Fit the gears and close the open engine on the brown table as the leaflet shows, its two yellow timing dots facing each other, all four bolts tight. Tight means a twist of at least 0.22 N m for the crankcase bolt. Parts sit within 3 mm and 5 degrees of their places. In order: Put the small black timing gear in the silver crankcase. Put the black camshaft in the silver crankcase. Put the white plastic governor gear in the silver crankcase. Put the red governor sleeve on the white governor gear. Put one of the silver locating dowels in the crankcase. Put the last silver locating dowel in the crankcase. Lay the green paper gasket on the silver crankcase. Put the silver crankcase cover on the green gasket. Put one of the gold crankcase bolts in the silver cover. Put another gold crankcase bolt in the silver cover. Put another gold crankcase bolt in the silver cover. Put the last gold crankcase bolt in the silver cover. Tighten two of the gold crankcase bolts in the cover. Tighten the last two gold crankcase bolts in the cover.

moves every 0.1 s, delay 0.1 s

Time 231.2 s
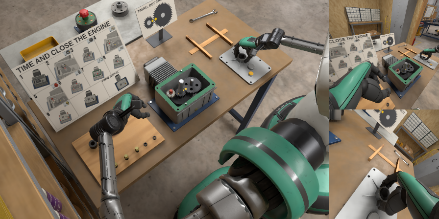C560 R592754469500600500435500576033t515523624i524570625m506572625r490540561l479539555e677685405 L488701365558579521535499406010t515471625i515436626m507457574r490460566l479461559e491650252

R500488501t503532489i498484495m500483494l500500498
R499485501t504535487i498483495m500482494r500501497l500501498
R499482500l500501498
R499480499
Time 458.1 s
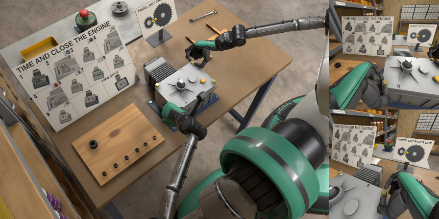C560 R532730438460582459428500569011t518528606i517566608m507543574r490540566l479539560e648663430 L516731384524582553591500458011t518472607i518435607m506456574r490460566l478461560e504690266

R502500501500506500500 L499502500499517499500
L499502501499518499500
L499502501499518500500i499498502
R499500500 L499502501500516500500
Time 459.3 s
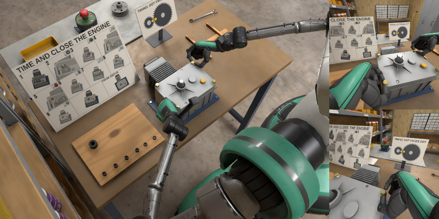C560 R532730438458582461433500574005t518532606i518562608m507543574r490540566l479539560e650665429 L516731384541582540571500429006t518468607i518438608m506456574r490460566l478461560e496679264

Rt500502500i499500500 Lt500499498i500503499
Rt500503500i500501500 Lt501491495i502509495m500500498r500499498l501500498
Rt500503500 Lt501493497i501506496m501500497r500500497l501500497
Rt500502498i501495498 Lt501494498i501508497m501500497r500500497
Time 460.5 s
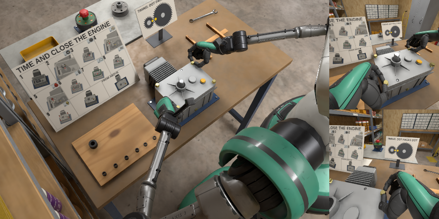C560 R532730438452582468445500584001t517535605i519559608m507543570r490541562l479540556e651670427 L516731384546582533559500419001t518465606i520441608m507456567r490459560l479460554e493675266

R500501498500513500500i501491495r500500499 L503501500500514499500t501488494i497515491r500499499
R500500498500513500500t502507497m500500499l500500499e496509496 L502501500500514500500t502488494i495516489l500499499
R500500498500514500500 L501502500500514500500
R499500498500513500500t502509496i502490494m500501499r499500499 L500503499500514500500t505486492m500499499r500500499
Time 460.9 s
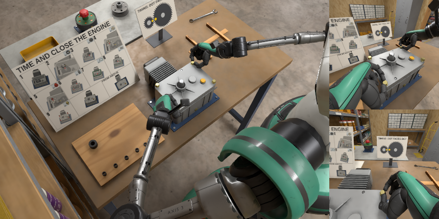C560 R532730439447582478462500592001t517535605i518558608m507543569r490541561l478540555e651675425 L516731385552582524542500409001t515464605i519441608m507456566r490458558l478459553e489670269

R499500498500509500500 L501503499500514500500t505485492i502517489
Rt502510496i502489494m500500499r500501499l500500499 L501503499500514500500
Rt503511495i503488493m500500499r500501499 L501503499499514500500t505484491i503518488m500500499r500499499l501500499
L500503499499513500500
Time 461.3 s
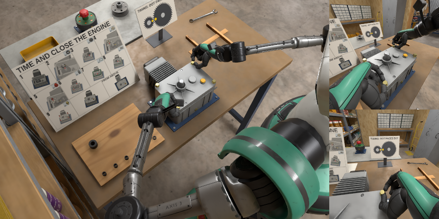C560 R532730439444582485474500597001t517535605i518558608m507544567r490542560l478540554e650677424 L516731385556582513522500403001t516465606i519441608m507455565r490458558l478459552e487669274

Rt503512494i502487492m500500499r500500499 L501503499500509500500t505483489i504519488m500500498l500500499
Rt502513494i499486491m500500499r500500499l501501499 L501503498
hold
Rt504514492i498486491m500500499r500500499
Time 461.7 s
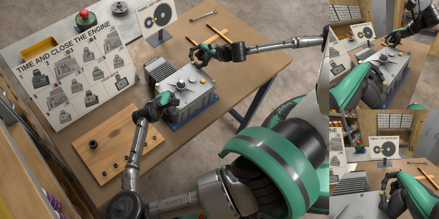C560 R532730439444582485474500597001t516535606i520558608m507544566r490542559l479541553e650677424 L516731385557582507513500401001t517465606i519441608m507455563r490457557l478459551e487670276

hold
Rt504516491m500501499r500501499l500500499
hold
R500500500t504517490i503485491m500500499r500501499 L500500500500500500500
hold
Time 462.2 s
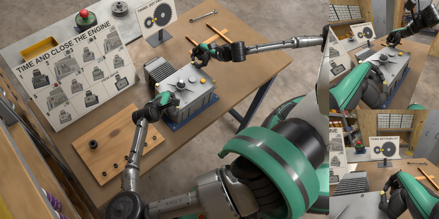C560 R532730439444582485474500597001t517535606i518558607m507545565r490543558l478541552e650677424 L516731385556582507513500401001t517465606i519441608m507455563r490457557l478459551e487670276

Rt504518489i503484490m500500499r500500499
R499499499 L500500499
R500500500t504519488i503483489m500501499r500500499l500501499 L500500500
hold
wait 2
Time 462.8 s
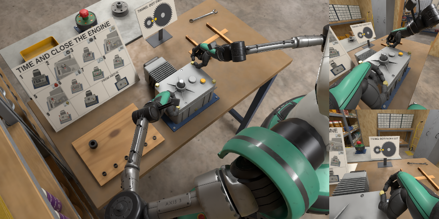C560 R532730439444582485474500597002t518535607i518557607m507545563r490543557l478542551e650677424 L516731385556582507513500401002t517465606i519442608m507455563r490457557l478459551e487670276

hold
Rt502510495i502491496 Lt503490495i502510495
Rt499500500i500499500 Lt500499500i500501500
Rt500499500i500501500 Lt500501500i500499500
Rt500498500i499502500 Lt500502500i499498500
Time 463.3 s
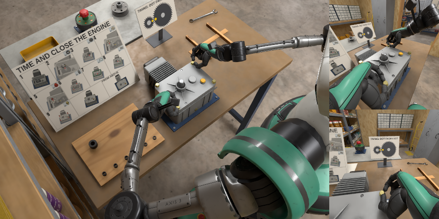C560 R533730439445582485474500597002t517534607i519557608m507545563r490543557l478542551e650677424 L516731385556582507513500401002t517465606i519442608m507455563r490457557l478459551e487670276

Rt500497500i499503500 Lt500503500i499497500
Rt500496500i499503500 Lt500504500i499497500
Rt500495500i499506500m500499504r500499502l501498502 Lt500505500i499494499m500501504r500500502l500501501
Rt500497500m500500506r500497504l500499503 Lm500502507r500502506l501503503
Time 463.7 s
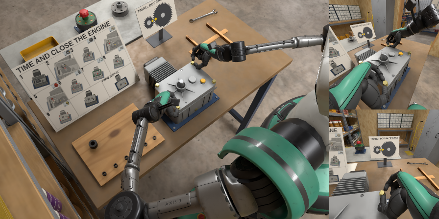C560 R533730439445582485474500597007t517531606i518561608m507545564r490543557l478542551e650677424 L516731385557582507513500401007t517469606i518438608m507455563r490457557l478459551e487670276

Rm500500506r500498506l500498505 Lm500502507l501502505
Rm499500505r500500504 Lt501500500m500500506r500501502
R499500499500496500500m499499504r500500502 L500500499500496500500m500499504r500500502l501500503
R498501497500490500500m500499504r500500502l501500502 L501502497499489500500m500499503r500500502l500500502
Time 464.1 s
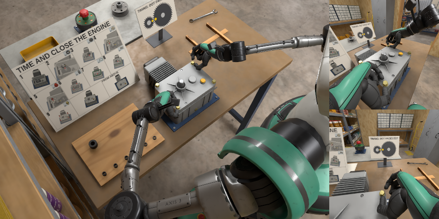C560 R532730439445582484472501596011t517528606i517565608m506544572r490541563l478539556e650677424 L516731385556582508514500401011t517471606i517434607m507457572r490459562l479461557e487670276

R498502498500485500500m500500502 L502503495499483500500i500501500l500500502
R499501499500483500500m500500501r500500502l500500502 L502503496500480500500r500500502l500500502
R500501501500483500500r500500502 L502502496500480499500
R500500501500483500500l500500501 L501502497500480499500i500500501r500501501
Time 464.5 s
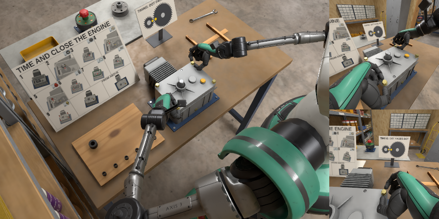C560 R532730438450582472452500588011t518529606i517565607m506544574r490540565l478539559e651673426 L517731384553582522538500408011t517471606i518435607m507456574r490459565l479461559e488669270

R499500501500483500500 L500502498499480500500r500501501
R499500502500483500500 L500502499499479500500
R499500502500487500500 L500502499500483500500i499499501
Ri500501501 L499502499500491500500
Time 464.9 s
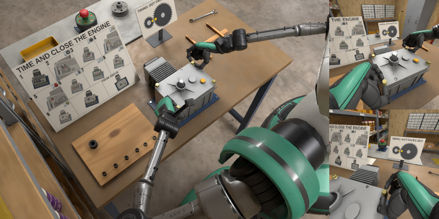C560 R532730438457582463435500576011t518529606i517565607m506544574r490540566l478539559e650668428 L517731384547582534559500420011t517471606i518435607m507456574r490460566l479461559e491673267

R500500500t499499500 Li499499502
hold
Ri500500499
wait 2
Li499498501
R499500499
hold
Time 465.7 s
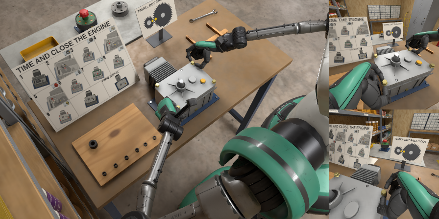C560 R532730438458582461433500574012t517528606i518566607m506544574r490540566l478539559e650666429 L517731384545582536563500422011t517471606i518435608m507456574r490460566l479461559e492674266

hold
Li499498501
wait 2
R500501500500505500500t500500501 L499503500499506500500i499497501
R500501500500511500500 L498503501499513500500
R501500501500514500500e504512494 L498503502499517500500
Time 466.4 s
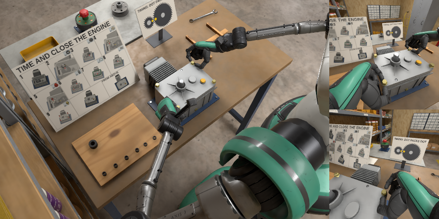C560 R532730438457582462434500575012t517528606i518566607m506544574r490540566l478539559e650667429 L517731384546582535561500421011t517471606i518435607m507456574r490460566l479461559e492674266

R500500502500514500500 L499502502499517500500
R500500502500510500500 L498502502499517500500
L498502502499516500500
L499502501500510499500
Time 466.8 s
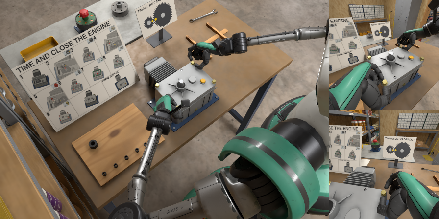C560 R532730438451582470449501586012t517528607i518566607m506544574r490540566l478539559e651671427 L517731384552582523541500409011t517471606i518435607m507456574r490460566l479461559e488669270

Rt500500499 Li499497502
L500502500499501500500
Rt500503499i500498500 Lt500498501i499501502
Rt500505500i500496500 Lt500496501i500504501
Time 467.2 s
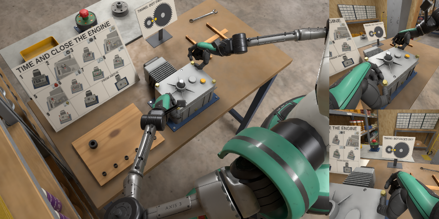C560 R532730438451582471449501586012t517528606i518566607m506544574r490540566l478539559e651671426 L516731384554582519533500406011t517471606i517434607m507456574r490460566l479461559e487667272

Ri500496500 Lt500496500i501505500
Ri500495500 Lt500497500i501505500
Ri501495500 Li501505500
Rt500501500i501495500 Lt500498500i500505500
